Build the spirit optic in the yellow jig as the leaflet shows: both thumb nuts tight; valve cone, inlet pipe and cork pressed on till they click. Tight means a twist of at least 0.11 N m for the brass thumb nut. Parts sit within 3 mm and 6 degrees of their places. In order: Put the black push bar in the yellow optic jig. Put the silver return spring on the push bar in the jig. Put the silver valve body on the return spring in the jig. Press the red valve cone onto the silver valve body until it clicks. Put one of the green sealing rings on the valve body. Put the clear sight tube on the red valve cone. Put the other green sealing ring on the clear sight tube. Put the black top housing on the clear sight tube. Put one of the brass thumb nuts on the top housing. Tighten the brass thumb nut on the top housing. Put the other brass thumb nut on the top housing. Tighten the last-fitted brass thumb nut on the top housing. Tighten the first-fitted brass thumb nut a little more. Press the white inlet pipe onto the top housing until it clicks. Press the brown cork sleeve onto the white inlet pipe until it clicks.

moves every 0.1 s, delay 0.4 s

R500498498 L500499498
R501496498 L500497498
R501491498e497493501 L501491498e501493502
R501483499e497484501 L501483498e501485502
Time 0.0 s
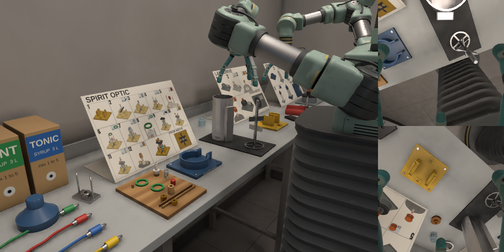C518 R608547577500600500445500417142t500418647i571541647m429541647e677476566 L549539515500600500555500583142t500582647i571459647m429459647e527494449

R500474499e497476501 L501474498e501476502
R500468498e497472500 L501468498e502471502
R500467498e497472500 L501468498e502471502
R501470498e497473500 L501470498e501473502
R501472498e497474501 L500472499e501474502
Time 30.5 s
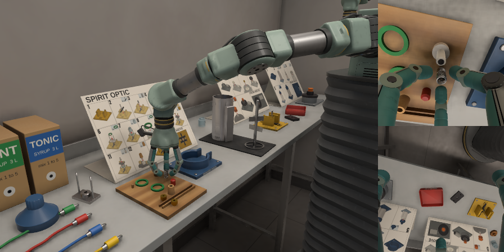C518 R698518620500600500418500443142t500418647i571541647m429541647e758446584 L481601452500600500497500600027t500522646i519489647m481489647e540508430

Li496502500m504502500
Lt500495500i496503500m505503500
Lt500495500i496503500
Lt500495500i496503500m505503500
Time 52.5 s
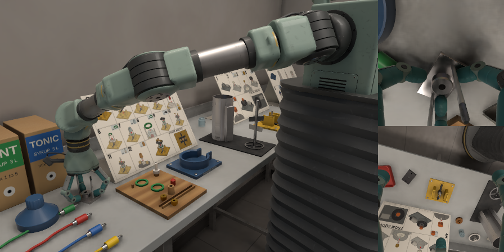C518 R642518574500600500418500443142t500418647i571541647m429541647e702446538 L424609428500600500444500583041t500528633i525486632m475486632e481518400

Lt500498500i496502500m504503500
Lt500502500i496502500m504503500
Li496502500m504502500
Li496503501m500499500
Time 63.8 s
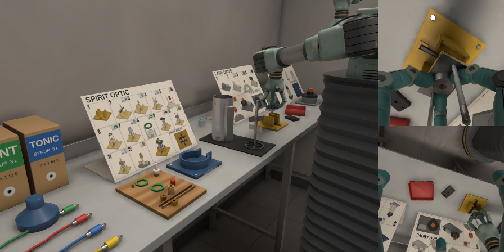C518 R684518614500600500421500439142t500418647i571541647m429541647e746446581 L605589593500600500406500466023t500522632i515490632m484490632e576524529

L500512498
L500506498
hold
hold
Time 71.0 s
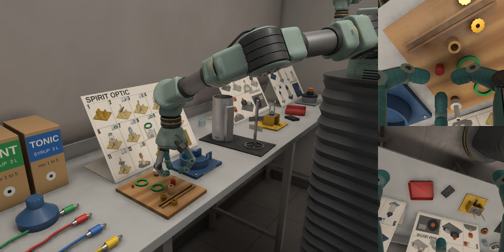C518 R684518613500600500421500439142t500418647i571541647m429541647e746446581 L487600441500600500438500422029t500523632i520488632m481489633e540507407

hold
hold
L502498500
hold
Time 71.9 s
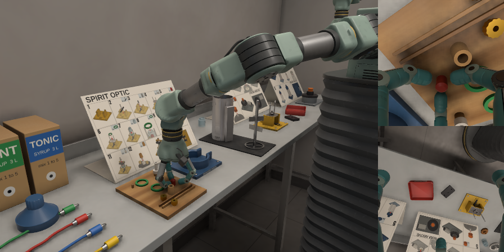C518 R684518613500600500421500439142t500418647i571541647m429541647e746446581 L487606441500600501438500422026t500521633i518489633m482489633e539510410

Lt500496500i495502500m504502500
Lt500501500i495502500m500500499
Lt500498498i497502497m504502497
Lt500493494i491506492m510506492
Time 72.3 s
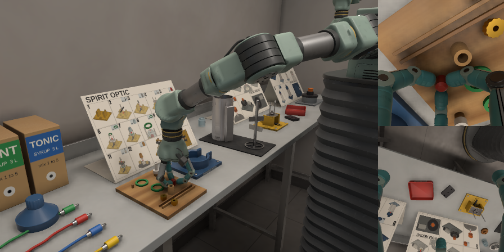C518 R684518613500600500421500439142t500418647i571541647m429541647e746446581 L487606441500600501438500422014t500515633i513493633m486492633e539510410

Lt500490493i489507490m514508490
L501498500m512507492
L501494500i489505492
L501487500t500492495
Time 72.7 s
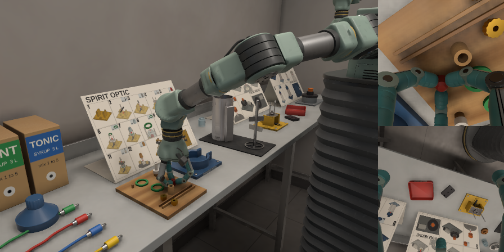C518 R684518613500600500421500439142t500418647i571541647m429541647e746446581 L487606441500600501438500422011t500514632i511494632m487493632e539510410

L501477500
L501468499
L501466499
L502470500
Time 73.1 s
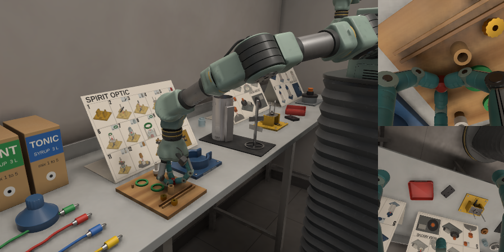C518 R684518613500600500421500439142t500418647i571541647m429541647e746446581 L487604441500600501438500422010t500513632i511494632m488493632e539510409

L502480500
hold
hold
hold
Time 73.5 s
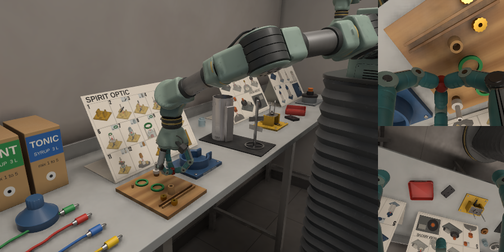C518 R684518613500600500421500439142t500418647i571541647m429541647e746446581 L487595441500600501438500422010t500513632i511494632m488493632e541506406

hold
L502488500
L505476503
L511463512500501500500
L519456523500502500500
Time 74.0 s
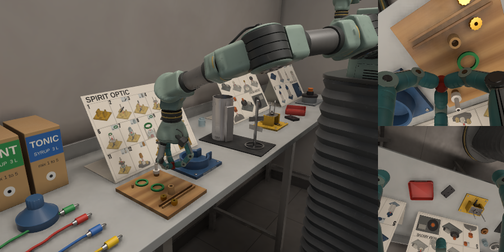C518 R684518613500600500421500439142t500418647i571541647m429541647e746446581 L487592441500600501438500422010t500513632i511494632m488493632e541505405

L529456536499504500500
L537460547499505500500t500491494i488507491m513509490
L542465554500506500500t500489493i486507489m515510488
L544467556500506500500t500488492i485508487m516510487
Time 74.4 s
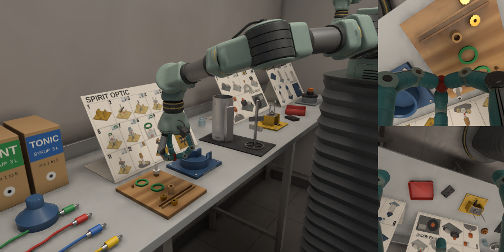C518 R684518613500600500421500439142t500418647i571541647m429541647e746446581 L490582445500600501437500422010t500513632i511494632m488493632e543502402

L544468556500506499500
Re498500501 L545468556500506499500e484502527
L545469556500506499500e482500533
L545469557500506500500
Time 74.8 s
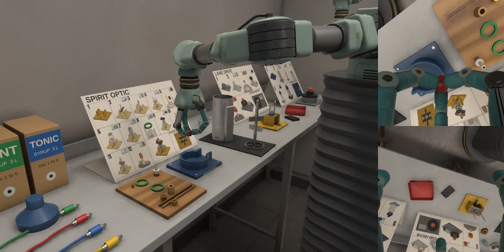C518 R684518613500600500421500439142t500418647i571541647m429541647e746446581 L504569462499600500432499427010t500513632i511494631m488493632e542501403

L546472557500506500500
L547474558500506500500
L547477558501506499500
L547480559501506499500
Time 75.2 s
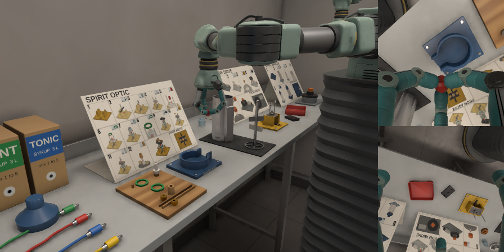C518 R684518613500600500421500439142t500418647i571541647m429541647e746446581 L521558485500600500426499433010t500513632i511494631m488493632e537502414

L547484560500507499500
L548487560500507500500e491496574
L548490560500507500500
L548493560501506500500
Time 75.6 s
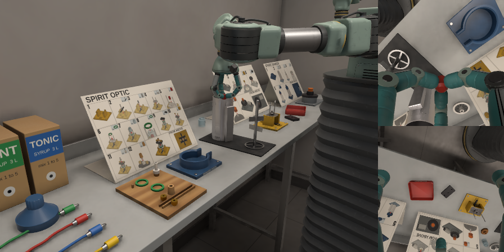C518 R684518614500600500421500439142t500418647i571541647m429541647e746446581 L537550506500600500421500438010t500513632i511494631m488493632e530502433

L548497560501506500500
L548501560501506500500
L548506560500507499500
L548509560500507499500
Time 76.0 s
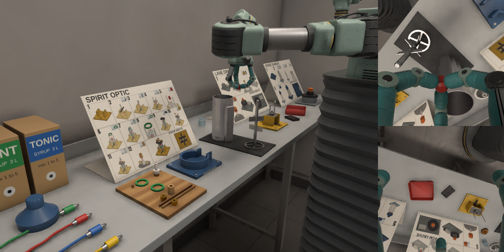C518 R684518614500600500421500439142t500418647i571541647m429541647e746446581 L552547524500600500417499444010t500513632i511494631m488493632e528500459

L547512559501507500500
L547514559501506500500
L547517558501506500500
L546517558501506500500
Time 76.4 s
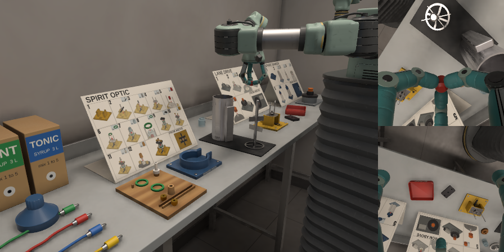C518 R684518614500600500421500439142t500418647i571541647m429541647e746446581 L569549546500600499413500451010t500513632i511494631m488493632e535502486

L546517557501506500500
L545518556501506500500
L542521552501506500500
L537525546501506500500
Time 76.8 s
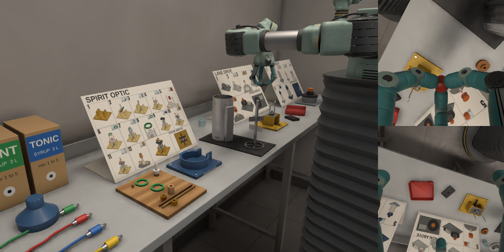C518 R684518614500600500421500439142t500418647i571541647m429541647e746446581 L588556570500600499409500458010t500513632i511494631m488493632e548505509

L527531534
L517535522
L507535510502501500500
L502533503
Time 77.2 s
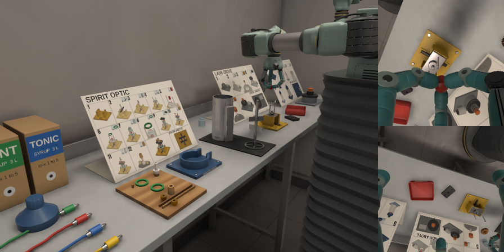C518 R685518614500600500421500439142t500418647i571541647m429541647e746446581 L603564588500600499406500465010t500513632i511494631m488493632e566508526

L500530499
L500529499
L500527499500500500500
L501525499
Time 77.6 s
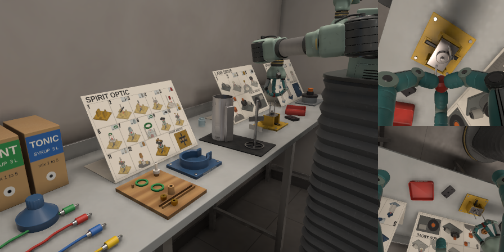C518 R684518614500600500421500439142t500418647i571541647m429541647e746446581 L606575593500600500406500466010t500513632i511494631m488493632e573515530

L500516498t500489493i485509488m516511487
hold
hold
hold
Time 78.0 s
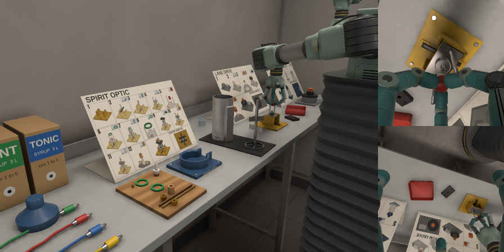C518 R684518614500600500421500439142t500418647i571541647m429541647e746446581 L606585593500600500406500466010t500513632i511494631m488493632e575521529

hold
hold
hold
L499499498
